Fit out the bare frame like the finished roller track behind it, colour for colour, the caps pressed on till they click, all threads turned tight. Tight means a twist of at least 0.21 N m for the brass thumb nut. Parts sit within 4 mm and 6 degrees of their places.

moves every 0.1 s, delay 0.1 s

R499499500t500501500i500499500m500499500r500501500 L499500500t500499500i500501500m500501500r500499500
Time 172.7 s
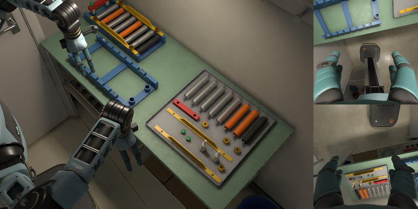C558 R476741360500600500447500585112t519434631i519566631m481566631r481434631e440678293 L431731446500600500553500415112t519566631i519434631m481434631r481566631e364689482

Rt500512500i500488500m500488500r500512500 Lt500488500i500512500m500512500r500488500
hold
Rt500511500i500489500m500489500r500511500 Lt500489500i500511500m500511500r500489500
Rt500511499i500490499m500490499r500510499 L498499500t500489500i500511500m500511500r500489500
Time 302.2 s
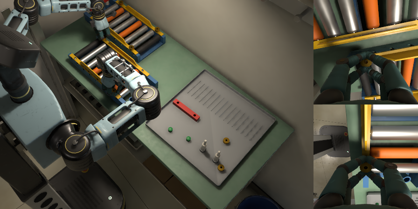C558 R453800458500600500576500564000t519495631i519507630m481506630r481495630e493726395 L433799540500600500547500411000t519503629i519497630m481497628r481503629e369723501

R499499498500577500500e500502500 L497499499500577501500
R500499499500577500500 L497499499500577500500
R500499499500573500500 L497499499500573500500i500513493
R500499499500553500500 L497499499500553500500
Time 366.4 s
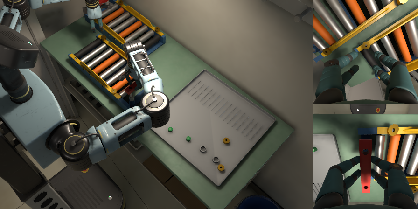C558 R480787459500600500429500570017t519483630i519516631m481517630r481483630e501722385 L429781540500600500521500402034t519525631i519475631m481476631r481524631e362715501

R501509498
R500511498
R500510498
hold
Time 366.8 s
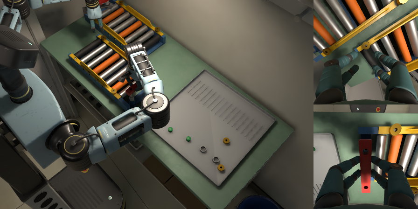C558 R480789459500600500428500570017t519483630i519516631m481517630r481483630e501723385 L429781540500600500521500402034t519525631i519475631m481476631r481524631e362715501

R500503499
hold
hold
hold
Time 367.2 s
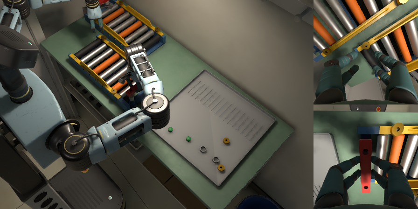C558 R480791459500600500428500570017t519483630i519516631m481517630r481483630e501724385 L429781540500600500521500402034t519525631i519475631m481476631r481524631e362715501

R500502498
R500506498
R500511498
R500514499
R499513499
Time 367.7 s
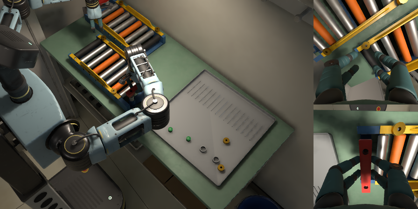C558 R480793459500600500428500570017t519483630i519516631m481517630r481483630e501725385 L429781540500600500521500402034t519525631i519475631m481476631r481524631e362715501

R499511499t500521490i500466480m500467481r500532481
R500508498t500507497i500487495m500488495r500512495
R500505498t500499500i500501500m500501500r500499500
Rt500497500i500503500m500503500r500497500
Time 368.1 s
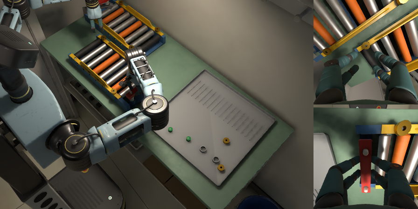C558 R480797459500600500428500570018t519483630i519517631m481517631r481483630e500727386 L429781540500600500521500402034t519525631i519475631m481476631r481524631e362715501

R500499498t500497500i500504500m500504500r500497500
R500488498e500493501
R502476496500499500500r500498500e503487496
R514461485500493500500t500499500i500502500m500502500r500498500e511480483
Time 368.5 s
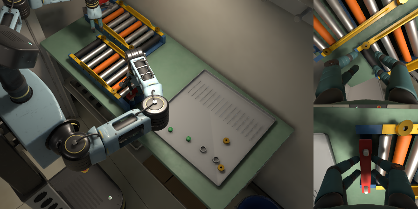C558 R480797458500600500428500570025t519479630i519521631m481521631r481479631e501727386 L429781540500600500521500402034t519525631i519475631m481476631r481524631e362715501

R529454470500485500500t500498500i500502500r500498500e519477467 Le504500500
R548460452500475500500i500502500e525480447
R563475437500467500500m500501500e526489432
R572500428500462500500t500499501e522501424
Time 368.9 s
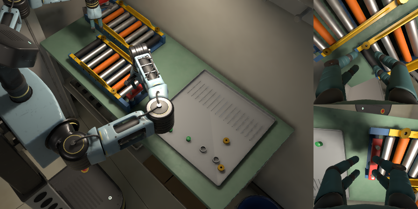C558 R487784452500600501420500560029t519477630i519523631m481523631r481477631e506720377 L428781540500600500521500402034t519525631i519475631m481476631r481524631e363715501

R573522426499461500500e515508427
R564540434499465500500t500507499i500488497m500488497r500511497
R551550447499472500500t500503500i500498500m500498500r500502500
R533552466499482499500t500512496i500483494m500483494r500517494
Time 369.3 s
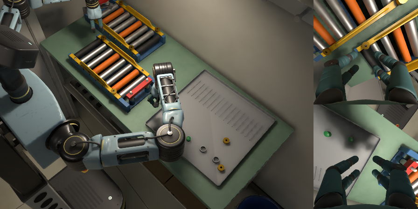C558 R510788430499600501403499524027t519478631i519521631m481521630r481479630e512721354 L429780539500600500521500402034t519525631i519475631m481476631r481524631e363715501

R517550481499490499500t500498501i500503502m500504502r500497502
R506536492i500505502m500505502r500495502
R501521497
R499509498
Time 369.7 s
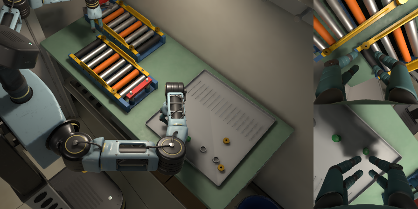C558 R518803422499600500400499507019t519481631i519517630m481517630r481484630e512727348 L429780540500600500521500402034t519525631i519475631m481476631r481524631e363715501

Ri500502500
hold
hold
hold
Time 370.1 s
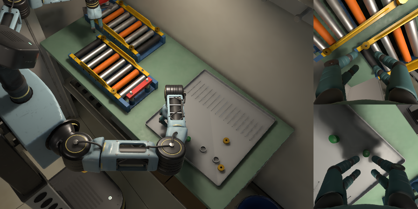C558 R518806422500600500400500507026t519479631i519521631m481521631r481479631e512728348 L429780540500600500521500402034t519525631i519475631m481476631r481524631e363715501

hold
hold
R499499500
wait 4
R499501499
R498509498
R498517498500501500500
R499522498
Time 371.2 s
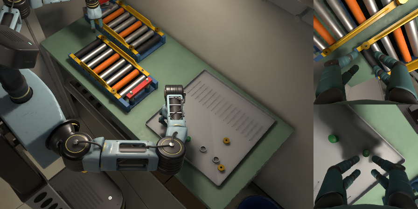C558 R518806422500600500400500507026t519479631i519521631m481521631r481479631e512728349 L429780540500600500521500402034t519525631i519475631m481476631r481524631e363715501

R499521499t500506500i500495500m500495500r500505500
R499515499
R499509499t500506500i500495500m500495500r500505500
Rt500502499i500498499m500497499r500502499
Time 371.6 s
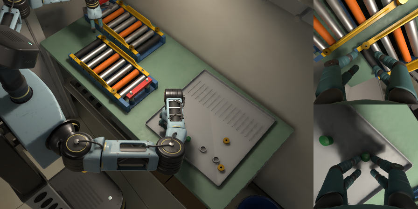C558 R518813422500600500400500508019t519483631i519518631m481518631r481482631e511731350 L429780540500600500521500402034t519525631i519475631m481476631r481524631e363715501

Rt500505498i500492497m500493497r500507497
Rt500509496i500486495m500487495r500513495
Rt500510496i500484494m500486494r500514494
Rr500510496
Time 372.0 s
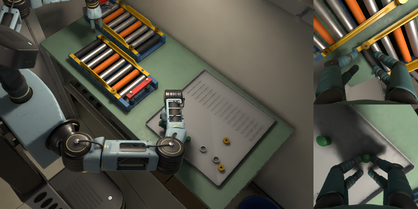C558 R518814422500600500400500508015t519485631i519516631m481511629r481489629e511731350 L429780540500600500521500402034t519525631i519475631m481476631r481524631e363715501

Rt500510497i500484494
R499493499r500506498e501493502
R499483499m500494498e501491498
R495466504500502500500e502485500
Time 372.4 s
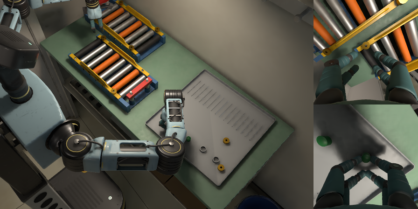C558 R518813422500600500400500508014t519486631i519516631m481506627r481494627e511731350 L429780540500600500521500402034t519525631i519475631m481476631r481524631e363715501

R486449512500507500500e502480505
R469438528500515500500e501478519
R450436546500525500500
R434447560500533500500
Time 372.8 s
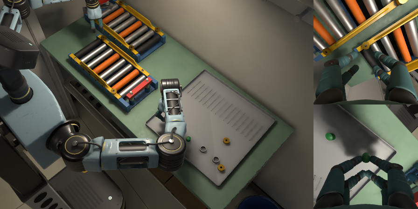C558 R513798427500600500402500518014t519486631i519516631m481506628r481494628e512725351 L429780539500600500521500402034t519525631i519475631m481476631r481524631e363715501

R425465568500538500500
R425480568500538501500e478494576
R431490562500535501500
R446495547501528501500
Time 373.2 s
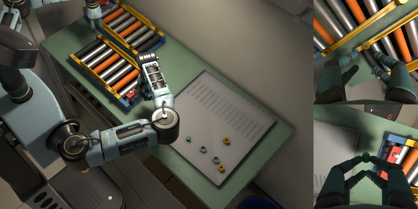C558 R490786448500600500416501554014t519486631i519516631m481506628r481494628e508722371 L429781540500600500521500402034t519525631i519475631m481476631r481524631e363715501

R466498528501518500500
R484499513
hold
hold
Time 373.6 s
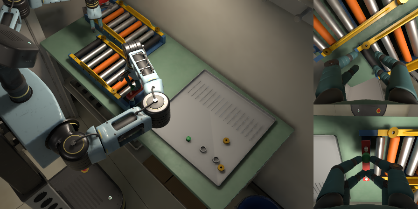C558 R479785458501600500429501570014t519486631i519516631m481506628r481494628e502721384 L428781540500600500521500402034t519525631i519475631m481476631r481524631e363715501

hold
hold
R498500497
R497500495
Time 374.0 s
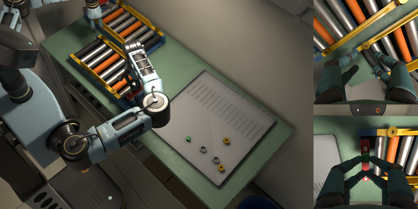C558 R479785458500600500429500570014t519486631i519516631m481506628r481494628e501721385 L429781540500600500521500402034t519525631i519475631m481476631r481524631e363715501

R495501493
R494502492500499499500
R495505492
R496509494
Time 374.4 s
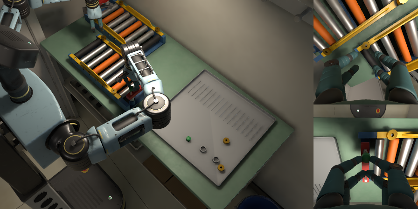C558 R477786456501600500428501570014t519486631i519516631m481506628r481494628e502721384 L429781540500600500521500402034t519525631i519475631m481476631r481524631e363715501

R498512496
R499513497
R500510498
R500506498
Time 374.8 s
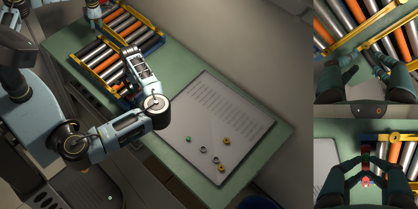C558 R477790455501600500428501570014t519486631i519516631m481506628r481494628e502723384 L429781540500600500521500402034t519525631i519475631m481476631r481524631e363715501

hold
hold
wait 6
R500499498t500505498i500492497m500497498r500503498
R500498498t501500500i500499500m500499500r500499500
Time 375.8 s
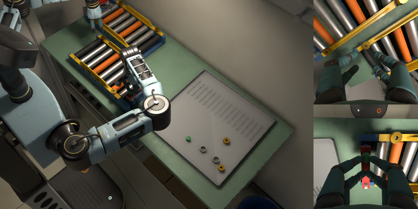C558 R477791455501600500428501570014t519486631i519516631m481506628r481494628e502724384 L429781540500600500521500402034t519525631i519475631m481476631r481524631e363715501

R500495498t500498500i500502500m500502500r500498500
R500492498t500496500i500504500m500504500r500496500
R500489498500500501500t499490500i500510500m500514502r500488502
R501487496500500502500t500490500i500511500m500515502r500486502
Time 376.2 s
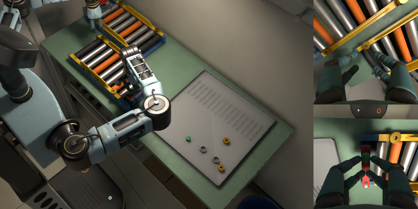C558 R477789455501600500428501570021t519482631i519519631m481509628r481490628e502723384 L429781540500600500521500402034t519525631i519475631m481476631r481524631e363715501

R505489493t500493500i500505500m500514502r500487502
R509492489t500498500r500491502
R512496487m500505501
R512498486m500503501r500497501
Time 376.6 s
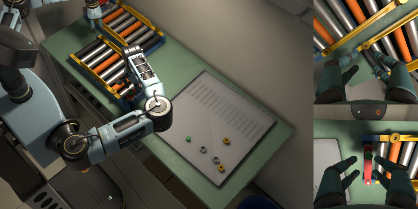C558 R478786453500600500428500570036t519474631i519526631m481523630r481477630e503722382 L429781540500600500521500402034t519525631i519475631m481476631r481524631e363715501

R508500490
R505503494
R501506497r500499500
R500509498e499502502
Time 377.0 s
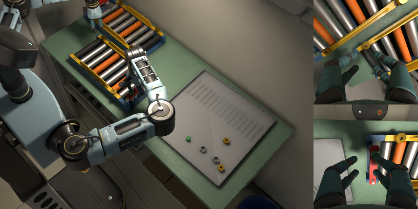C558 R481787451499600500428500569036t519474631i519526631m481525631r481475631e505722378 L429780540500600500521500402034t519525631i519475631m481476631r481524631e363715501

R500511498e499502502
R500512498
R501513498
R501513498i500502502
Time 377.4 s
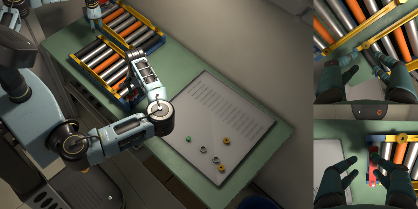C558 R481788451499600501428499570033t518474631i519524629m481525631r481474631e505722378 L428780539500600500521500402034t519525631i519475631m481476631r481524631e363714501

Ri500504503
hold
Ri500507504
Ri500508505
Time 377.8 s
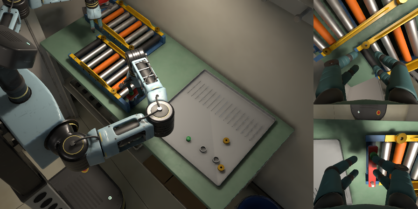C558 R481789451498600501428497570032t518474631i519522628m481525631r481474631e505723378 L428780539500600500521500402034t519525631i519475631m481476631r481524631e363715501

hold
Ri500509506
R502510497i500510506
R502506497i500511506
R501502497i500511505
R501497498i500510504
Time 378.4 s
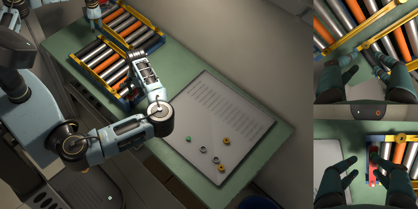C558 R481788451497600501428497570034t518474631i519524631m481525631r481474631e505723378 L428780539500600500521500402034t519525631i519475631m481476631r481524631e363715501

R499495500i500508503
R495495503
R491495506t500502500i500493499m500498500r500503500
R488496509t500506499i500483495m500492498r500509498
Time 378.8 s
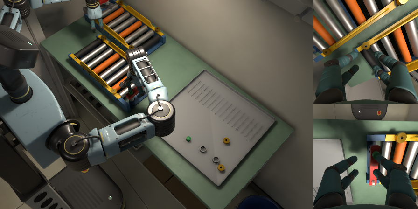C558 R481787451498600500428499570042t518474631i519532634m481525631r481474631e505722378 L429781540500600500521500402034t519525631i519475631m481476631r481524631e363715501

R488499510t500510497i500476492m500486496r500515496
R490504508t500502500i500494498m500498500r500502500
R493509505i500504500r500497501
R496513502i500508502m500506502r500494502
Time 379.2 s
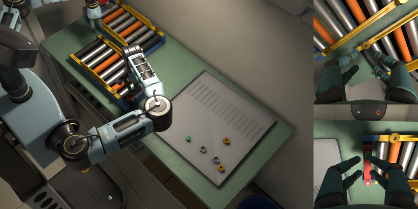C558 R477787454500600500428500570016t519482629i519514629m481516629r481484629e503722382 L428780540500600500521500402034t519525631i519475631m481476631r481524631e363715501

R498513500t500503501i500497501m500498501r500502501
R499511499i500496501
R500508498t500505500
Rt500505500i500497500m500496500r500504500
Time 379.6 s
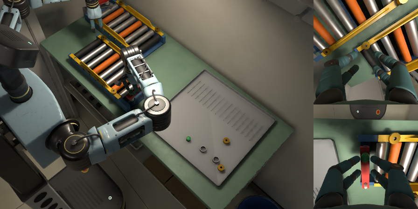C558 R476791455500600500428500570019t519481631i519517631m481519631r481482631e502724383 L429780540500600500521500402034t519525631i519475631m481476631r481524631e363715501

Rt500503499i500495498m500497499r500503499
Rt500506498i500488496m500491497r500509497
R500500499t500509496i500482492m500487494r500514494
R500499499t500510496m500488495
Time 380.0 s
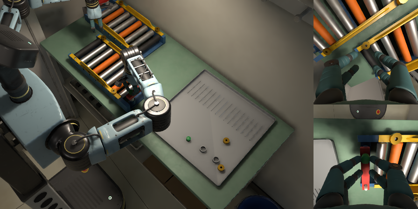C558 R476792455500600500428500570016t519484631i519516631m481514630r481486630e502725383 L429780540500600500521500402034t519525631i519475631m481476631r481524631e363715501

R500497499t500511496i500482493m500491496r500509496
R500495499m500494498
R500495498
R500496498
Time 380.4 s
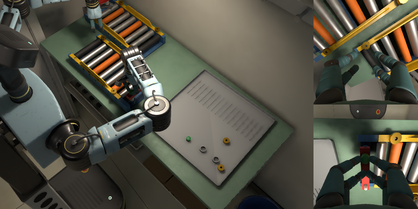C558 R477791455500600500428500570014t519484631i519515631m481506627r481494627e502724383 L429781540500600500521500402034t519525631i519475631m481476631r481524631e363715501

hold
hold
hold
R500502499 L502499496500497500500
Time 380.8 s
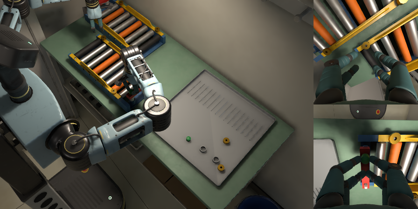C558 R477790455500600500428500570014t519484631i519515631m481506627r481494627e502724383 L429780540500600500521500402034t519525631i519475631m481476631r481524631e363715501

R500504498t500508497i500487494m500496498r500504498 L505499493500491500500
R500505498t500503499i500495498m500499499r500501499 L512499485500476499500
R500504498t500499500i500501500m500501500r500499500 L520499477500460499500
Rt500497500i500503500m500503500r500497500 L529499467500444500500
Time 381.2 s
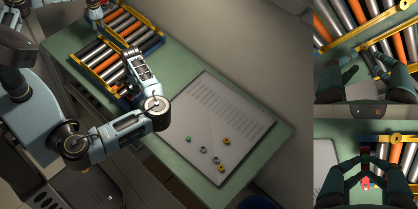C558 R477792455500600500428500570016t519484631i519516631m481507627r481493627e502725383 L431781537500600500535500406034t519525631i519475631m481476631r481524631e363714501

R500500499t500495500i500504500m500505500r500496500 L535499461500433500500
R500493499e500495500 L538499457500426500500
R502484498t500499500i500503500m500506501r500494501e501491499 L539499456500422500500
R509473492m500507503r500492503e506485491 L539499456500421499500
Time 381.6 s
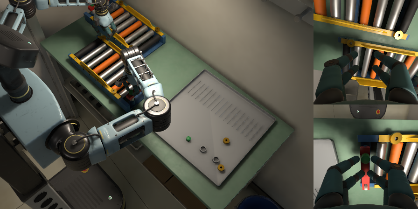C558 R477791455500600500428500570024t519479631i519519631m481511627r481490627e502725383 L442780526500600500588500453034t519525631i519475631m481476631r481524631e369714501

R520468483m500507503r500492503 L540499456500421499500
R540473468t500499500m500506502r500493502 L540499456500421499500
R559482455t500499500m500504501r500496501 L540499455500421499500
R575491444m500503501r500497501e521496436 L540499455499421500500e539494485
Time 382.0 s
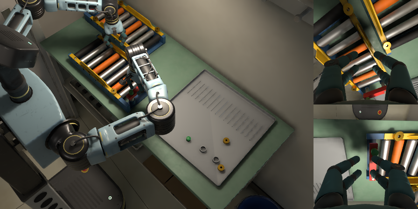C558 R484782450500600500428499570025t519479631i519521631m481518630r481481630e505720378 L455780513500600501593500537034t519525631i519475631m481476631r481525631e379712499

R582497438e517499431 L540499455499421500500
R585500435e511500435 L539499456499421500500
R585503435e505500438 L537500458500424499500
R584512436 L532500463500433499500
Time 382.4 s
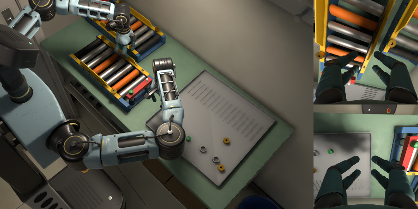C558 R510781431499600501428499570026t519479631i519521631m481520631r481479631e511719357 L468780499500600500532500595034t519525631i519475631m481476631r481525631e391710494

R580523439 L526500470500445499500
R567537449 L517499480500463499500
R550548461 L509499489500479499500
R530553476
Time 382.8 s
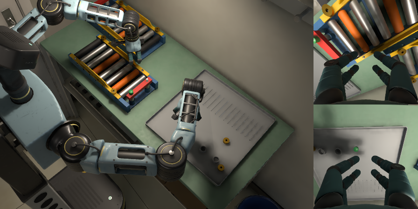C558 R535789413498600501428498570026t519479631i519521631m481521631r481479631e512722341 L476780490500600501475499597034t519525631i519475631m481476631r481525631e400710488

R514552488 L499500499499496500500
R504540495 L498500500
R500526499
L499499500
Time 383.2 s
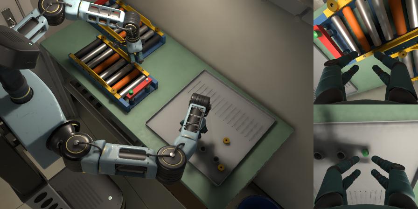C558 R541804409499600500428499570026t519479631i519521631m481521631r481479631e511727341 L477781489500600500470500595034t519525631i519475631m481476631r481525631e401710487

hold
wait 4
R498499500 L498500500
R497499501e500497502 L497500500
hold
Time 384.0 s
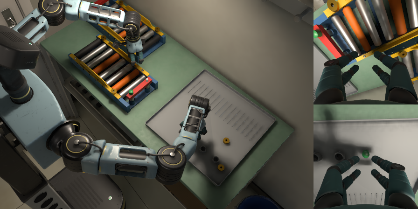C558 R541806409499600500428500570026t519479631i519521631m481521631r481479631e511729341 L477780489500600500470500595034t519525631i519475631m481476631r481525631e401710487

hold
L498499501
hold
hold
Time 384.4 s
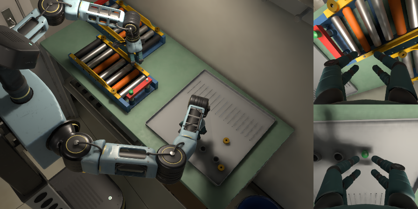C558 R540806409499600500428500570026t519479631i519521631m481521631r481479631e511728342 L477781489500600500470500595034t519525631i519475631m481476631r481525631e401710488

hold
R499501499500501500500
R500508499
R500516499
R500520500
R499519500t500504500i500494500m500495500r500504500
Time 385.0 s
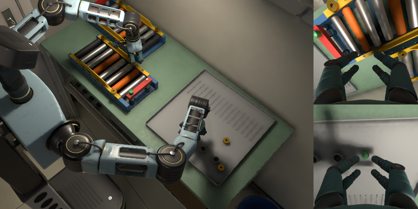C558 R541808409499600500429499570026t519479631i519521631m481521631r481479631e511729342 L477781489500600500470500595034t519525631i519475631m481476631r481525631e401710488

R498514500
R498508500t500504500m500495500r500505500
Rt500504500i500497500m500496500r500504500
Rt500503499i500494498m500495499r500504499
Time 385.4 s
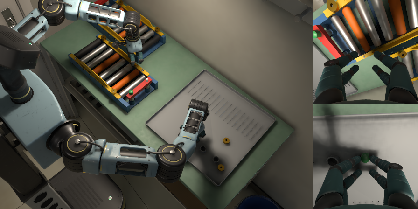C558 R541814409499600500429499570018t519482631i519516631m481516631r481483631e511731344 L477781489500600500470500595034t519525631i519475631m481476631r481525631e401710488

Rt500506498i500489496m500491497r500508497
Rt500508497i500485494m500488495r500511495
hold
Rt500510497i500484494m500492497r500508497
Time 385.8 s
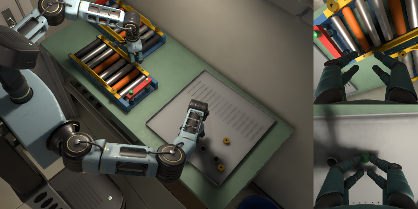C558 R541814409499600500429499570015t519484631i519515631m481508629r481490629e511731344 L477781489500600500470500595034t519525631i519475631m481476631r481525631e401710488

R499493499 L495500504
R499482499i500483493m500494497 L488500512
R497466503t500510496r500507497 L480499523
R493449508 L472499532
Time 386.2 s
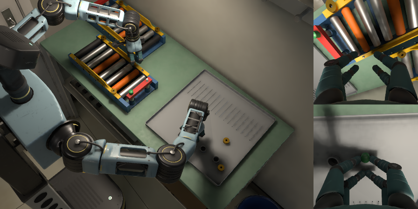C558 R541812409499600500429499570014t519484631i519514631m481505628r481493628e511730343 L476781490500600500470500595034t519525631i519475631m481476631r481525631e400710488

R483439523e502479507 L471499532
R471437543e503477526 L477500525
R458448563 L486500514
R449466577
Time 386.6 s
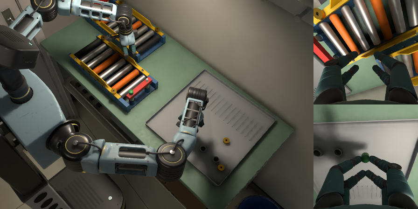C558 R537795415500600500429499570014t519484630i519514631m481505628r481493628e512724344 L468780500500600500470500595034t519525631i519475631m481476631r481525631e393709493

R444482585500500500500
R441491588e483498582
R439495589 L499499500
R439495589
